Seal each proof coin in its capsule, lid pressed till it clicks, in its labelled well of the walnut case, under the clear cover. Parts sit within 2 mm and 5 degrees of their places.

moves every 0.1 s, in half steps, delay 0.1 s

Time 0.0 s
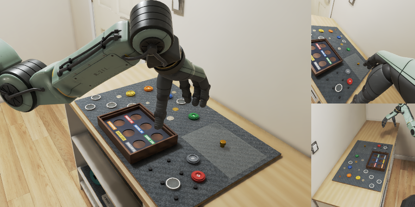C531 R512590390500600500561500579115t519487648i527625649m505626650r484626645e426573388

hold
Rm500498500
Ri497500500m500477498r500488501
Ri495500500m501448482r500451492
Ri493500499m502436455r502430465
Rm502454450r503441438
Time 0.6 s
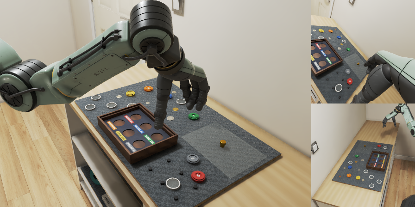C531 R512590390500600500561500579091t519487648i522623649m506572629r483575635e426573388

Rm502481465r503473445
Rr501495471
Rm500499493r500500491
Ri500501500m500500494r500500498
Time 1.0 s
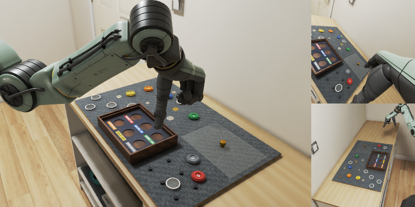C531 R512590390500600500561500579081t520487647i520621650m508553594r486548581e426573388

R500500506t500503501i500497500m500500496
R501502517500502500500t500507501i500493500
R502508536t500510501i500491500
R503512559500504500500t500511500i500491500
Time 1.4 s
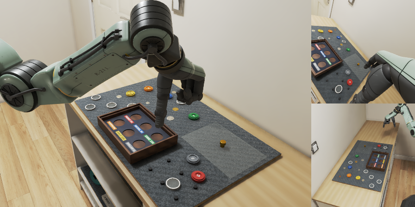C531 R512591394500600500562500579070t520494649i520613650m508553590r486548580e426575391

R503514580500506500500t500510500i500490500
R501516596500508500500t500510500i500490498
R497516603500508500500t500510500i500489492
R492518606500506500500t500510495i501490486
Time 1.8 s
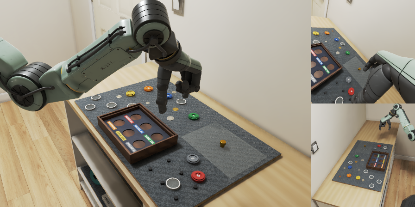C531 R512594414500600500566500575050t520507649i520599647m508553590r486548580e424581402

R490518605500506500500t501511488i502491483
R486516604500508500500t501510484i502492489
R480516603501508498500t501507487i501491495
R476516603501506498500t501507491i500496499
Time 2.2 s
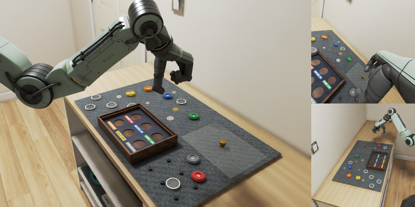C531 R509598438500600500570500571030t521521633i522587631m508553590r486548580e420588415

R472516602500506500500t501508496i500496500
R471516600502506501500t500507499i500499500
R465518598502506501500t500502501i501493498m500500498r500500498
R461516597500506500500t500495499i500498500m500499500r500501500
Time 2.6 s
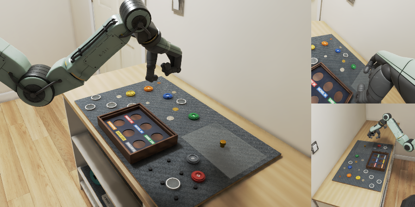C531 R502602460500600500574500568020t522528630i523582630m508553589r486548579e414594427

R457516596500506500500t501498499i500499500m500500501
R453516595500506500500t501503499m500500501r500500501
R448516591500506500500
R444516590500506500500i500499500
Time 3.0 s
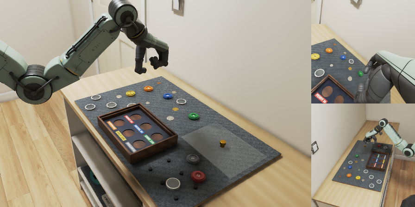C531 R492605481500600500577500564019t523529629i523581630m508552590r486549580e406598437

R441516587500508500500t500508497i501491497m500500498r500500498
R438518584500508500500t500502500i500500501m500500499r501500500
R440516576502506501500i500502501m500500501r500500501
R446514561502504501500m500500501r500500501
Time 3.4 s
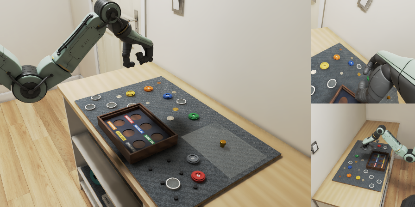C531 R479609500500600500581500559014t523533628i523580631m508552589r487548580e396602445

R460510544500504500500
R473506528
R488502513
R496502505
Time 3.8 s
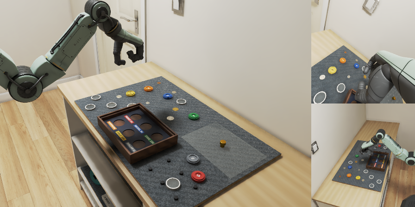C531 R472611507500600500582500558016t523532629i523581631m508552590r487548580e392604448

hold
hold
hold
B505500496
B516500486
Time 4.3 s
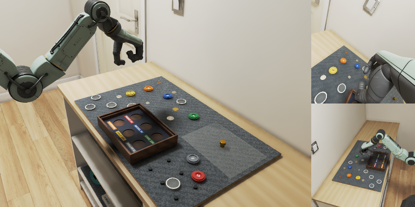C531 R473611507500600500582500557016t523532629i523581631m508552590r487548580e393604448

B529499473
R507506504 B540499463
R508506502 B545498461
B544498461
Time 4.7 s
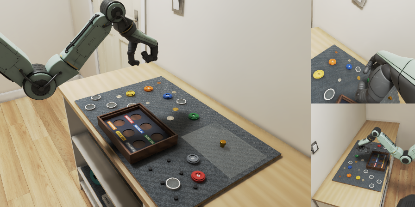C531 R494611505500600500587500549016t523532629i523581631m508552590r487548580e407604454

B536499468
B523500480
B509500492
R492494499
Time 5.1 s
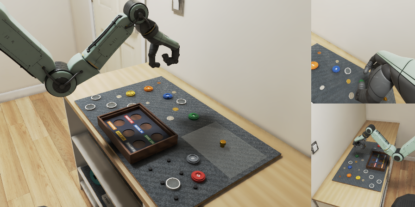C531 R508611502499600500590501543016t523532629i523581631m508552590r487548580e418604457

hold
hold
hold
hold
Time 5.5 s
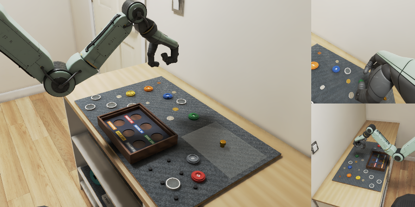C531 R507611502500600500590500543016t523532629i523581631m508552590r487548580e418604458

hold
hold
hold
hold
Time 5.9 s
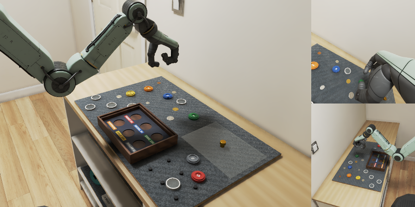C531 R507611502500600500590500543016t523532629i523581631m508552590r487548580e418604458

R500502500
R500512500e500512500
R500526500e500528500
R500542500e498540500
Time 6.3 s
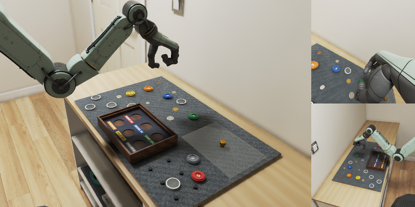C531 R507614502500600500590500543016t523532629i523581631m508552590r487548580e417607457

R500550500e496544498
R500550500e496544498
R500542500e500540500
R500534500e502538500
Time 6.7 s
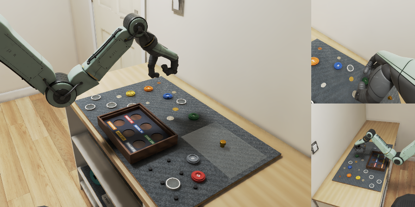C531 R507625502500600500590500543016t523532629i523581631m508552590r487548580e417616457

R500520500e506532503
hold
hold
hold
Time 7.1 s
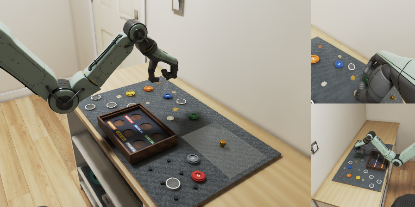C531 R507627502500600500590500543016t523532629i523581631m508552590r487548580e418620458

hold
hold
R504508502
R508518503500500498500
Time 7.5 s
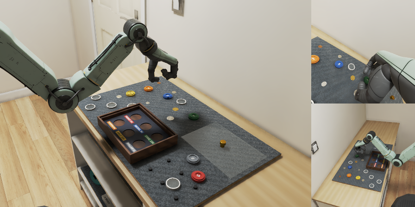C531 R507628502500600500590500543016t523532629i523581631m508552590r487548580e418620458

R516532504
R523546507502500498500
R531564510
R537576512
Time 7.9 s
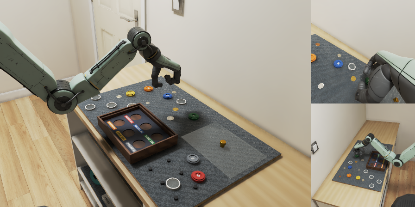C531 R512638504501600500590499543016t523532629i523581631m508552590r487548580e417621457

R541580515500502496500
R539578514
R531568512502500496500
R523554507
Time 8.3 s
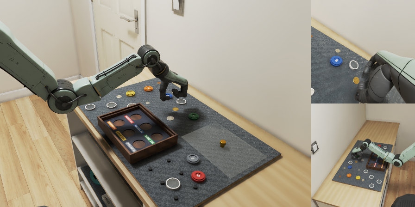C531 R521655507502600501591498542016t523532629i523581631m508552590r487548580e418620457

R516538504502500496500
R508522503
R502510502
hold
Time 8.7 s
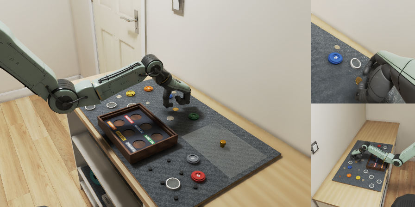C531 R523661507503600501590497542016t523532629i523581631m508552590r487548580e418620457

R500500500500500498500
hold
hold
R500506500
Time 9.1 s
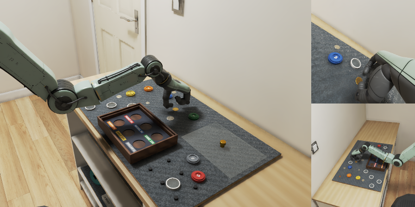C531 R523661507504600502590496542016t523532629i523581631m508552590r487548580e417621457

R502514500
R502516500
R502516498
R500520498
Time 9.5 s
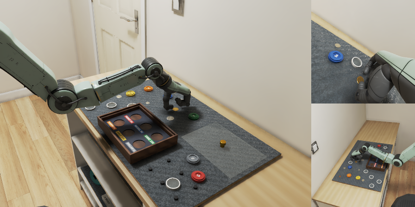C531 R523664507504600502590496543016t523532629i523581631m508552590r487548580e417621457

R498520500t500502500i500498500
R500512500t499505500i500495500
R500510500t500505500
Ri501495500
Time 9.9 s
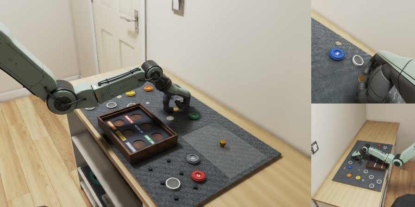C531 R523666507504600502590496542012t522534629i523578631m508552589r487548580e417621456

Ri501495500
R500510500500500500500i501495500
Rt500503500i500495500
Rt500499500i500499500
Rt500502499i500497498m500500499r500500499
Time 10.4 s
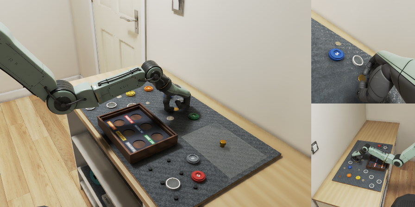C531 R524666507504600502590495542009t522534629i524574631m508552589r487548580e417621456

Rt501505498i501495497m500500496r500500496
R498510500
Rm500500496r500500496
R500502498m500500496r500500497
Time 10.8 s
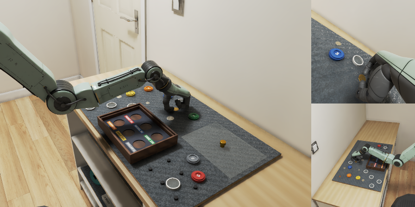C531 R523666507504600502590495542009t522535628i524574631m508552585r487549576e417621456

R501492492m500500496r500500497
R503480470t500504498i501493497m500500496r500501497
R508468445500502500500
R511466423m500500496r500501497
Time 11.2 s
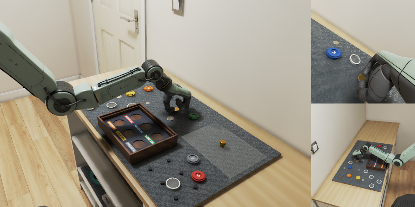C531 R524662500504600502591496542009t523535629i524574631m508552580r487549572e417622454

R512468409500502500500
R513474403m500501497r500501497
R513476401
R511478401500502500500
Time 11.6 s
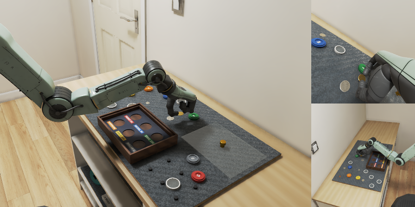C531 R527656479504600502591495541009t523535629i524574631m508553577r487550569e418623446

R513482401m500501499r500501499
R514486399
R514486399500502502500
R514490399
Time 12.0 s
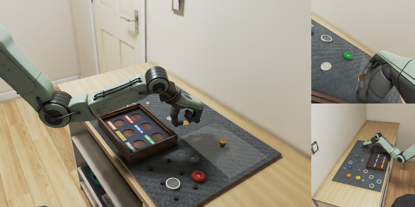C531 R530652457504600502592495540010t523535629i524574631m508554576r487551568e420622437

R514496399498502500500
R514504399498502500500
R513512403
R511524421500502500500
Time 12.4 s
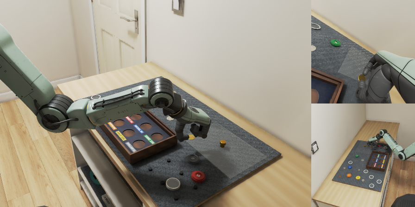C531 R533653434504600502592496539010t523535629i524574631m508554576r487551568e423620428

R509534443
R504532468
R499524490
R498512498
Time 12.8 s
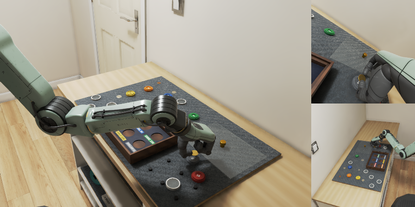C531 R534660426504600502592495538010t523535629i524574631m508554576r487551568e423619425

R500504500
hold
hold
R496508500
R492514497
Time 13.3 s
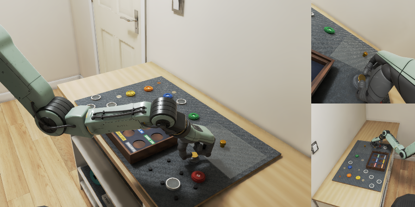C531 R534660426504600502592495538010t523535629i524574631m508554576r487551568e422620425

R494514495
R500508498t499503498i501495498
Rt499501499i500498499
R500500500t500499500i500501500
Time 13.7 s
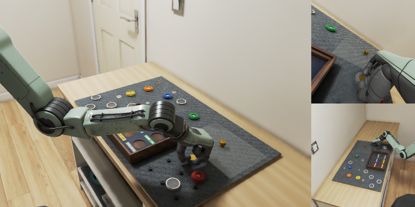C531 R533663425504600502592495538010t523536629i524574631m508554576r487551568e422620425

hold
Rt501498500i500501500
Ri500502500
Rt500496500i499504500
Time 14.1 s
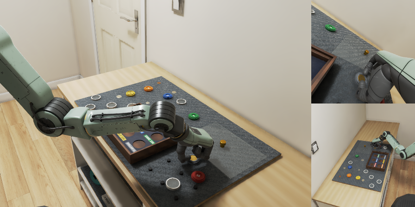C531 R533663425504600502592495538012t523534628i524575631m508554576r487551568e421620425

Rt500497500
Ri500502500
R500498502
R500490502
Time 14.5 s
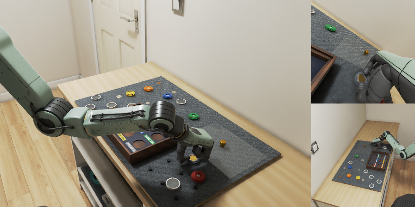C531 R533663425504600502592495538017t523531628i523579631m508554576r487551568e421620425

R500480504t499498500i499503500m500499504r500498504
R500468520i499505500m500499507r500499506
R499460540m500500507r500499506
R497462564i500502500m500500507r500499507
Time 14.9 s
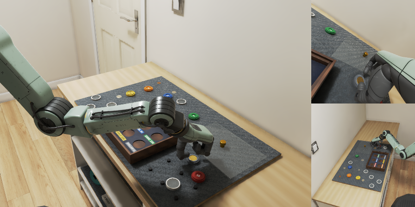C531 R533657428504600502592495538020t522529628i523583631m508553581r487550572e422620426

R492470586m500499506
R489480595m500499505r500499504
R485490597
R479496596m500500502
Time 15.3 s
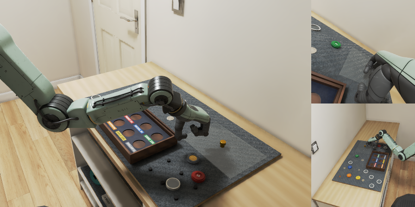C531 R531651447504600502592495538020t522529628i523584631m508552588r487549579e420622435

R477500596r500500501
R473506596
R469510595
R466516591
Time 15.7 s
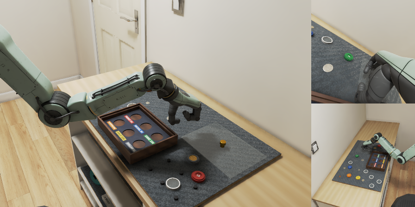C531 R526652469504600502592495538020t522529628i523584631m508552590r487549580e416624443

R462522584
R466526569
R474528551
R482526530
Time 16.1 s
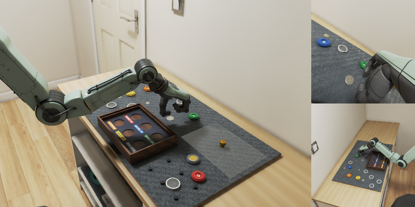C531 R518657486504600502592495538020t522529628i523584631m508552590r487549580e410626448

R492520513
R498512504
hold
hold
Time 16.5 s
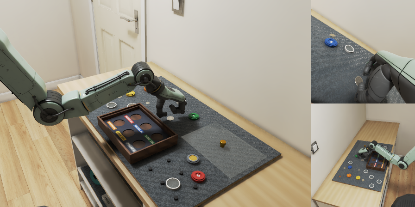C531 R516661489504600502592495538020t522529628i523584631m508552590r487549580e408627448

R500506500
R502512500
R502516500
R500518500
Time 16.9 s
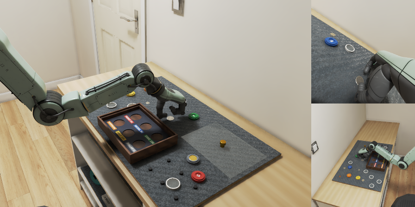C531 R517663489504600502592495538020t522529628i523584631m508552590r487549580e408627448

R498518500
R500518500t500502500i500498500
R500512500t500505500i500495500
R500506500
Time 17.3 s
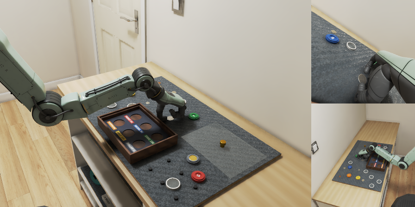C531 R516666489504600502592495538018t522530628i523582631m508552590r487549580e407627448

Ri501495500
Ri501495500
Ri501495500
Rt500503500i500495500
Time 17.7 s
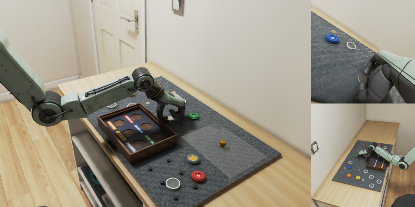C531 R516666489504600502592495538013t522532628i524576631m508552590r487549580e407627448

Ri500499500
Rt500502500i500498499m500500499r500500499
Rt501503499i501495498m500500497r500500497
Rt501505498i501493497m500499496r500500496
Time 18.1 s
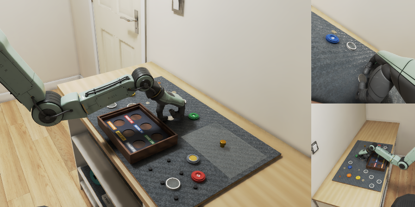C531 R516666489504600502592495538012t522533629i524576631m508552589r487549578e407627448

Rm500500496
R500500502m500500496r500500497
R497492508m500500496r500500497
R487484527500494500500t500503498i501494497m500500496r500500497
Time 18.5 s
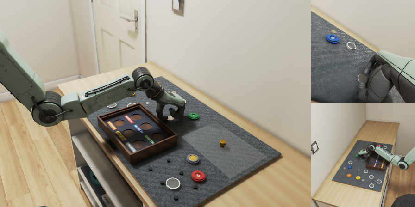C531 R516665490504600502592495538012t523534629i523576631m508552583r487549574e407628448

R475480545500488500500t499501498i501496498m500500496r500501497
R463480562500484500500r500501497
R454484571500482500500t499501499m500501499r500501498
R447488576500482500500r500501500
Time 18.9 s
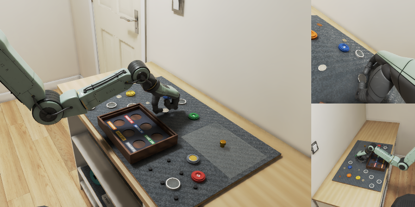C531 R508661503504600502587495549012t523533629i524576631m508552579r487550571e405628451

R443492576500482500500
R439492574500480502500m500500501
R436494571500480502500
R434494569502480500500
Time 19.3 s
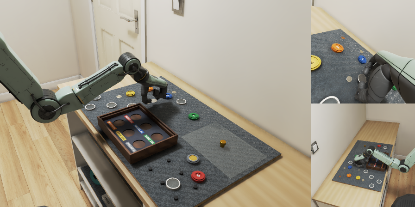C531 R495659519504600502579496561012t522533629i524576631m508553580r487550571e400629455

R430496567502482500500t500503498m500500499r500500499
R428498562500482502500i501495498m500500498r500500498
R429500558500482502500
R438500549502484500500m500501498r500501498
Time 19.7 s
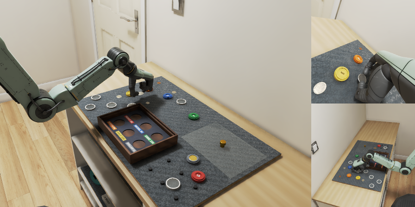C531 R479659534504600502570496572012t523534629i524577631m508553579r487550570e395630457

R450502537502488502500
R465504522502492502500t499502498
R481504512502494500500t499501499i500496499
R491502507m500499501r500499502
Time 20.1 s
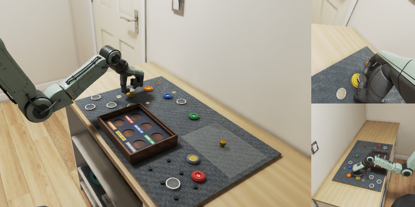C531 R470660539503600503564495576013t523534629i524577631m508554577r487551568e392631457

Ri500496498m500499502
R502500500500500502500i501496498r500499502
hold
hold
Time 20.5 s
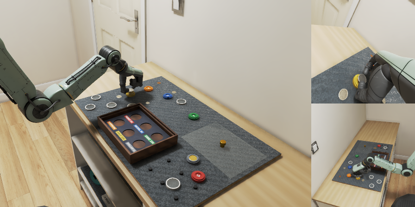C531 R470660540502600503564496577012t522533629i524576631m508553579r487550571e392631458

R498508498
R498516498m500500501r500500501
R498514498
R500508500t499501499i500497499
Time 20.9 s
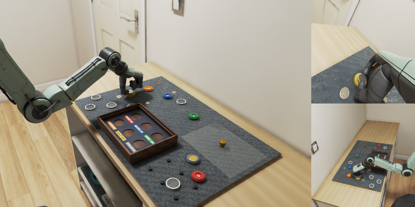C531 R470662539502600503564496577012t522533629i524576631m508553580r487550571e391631457

Rt500500499i500499500
R500500500t500499500i500501500m500500499r500500499
hold
Rt500499501i500502500
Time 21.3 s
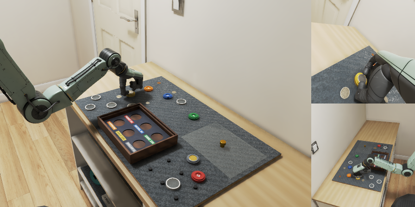C531 R470662539502600503564496577013t522533629i524577631m508553579r487550571e391631457

Rt500496500i499505499m500499504r500499504
Rt500497500m500500507r500499506
Rt500499499m500500507r500499506
Rt500501500m500500506r500499505
